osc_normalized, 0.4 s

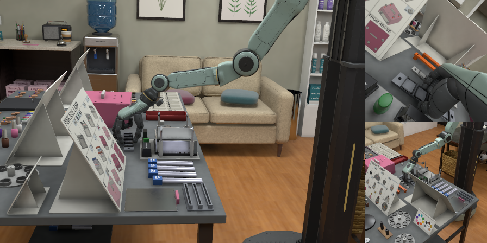R 726 -76 21, 2 0 -100, 100 5 2, 33, tips 19 31 148, 31 83 150, 8 82 150, -13 50 71. Base. Camera 677 1608 577, -10 -96 -27, -100 9 4

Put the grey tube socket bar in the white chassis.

[0.001, -0.001, 0.121, 0.000, 0.000, 0.000, 0.69, 0.000, 0.000, 0.000, 0.000, 0.000, 0.000, 0.000, 0.000, 0.000, 0.000, 0.005, -0.010, 0.000, 0.000, 0.000]
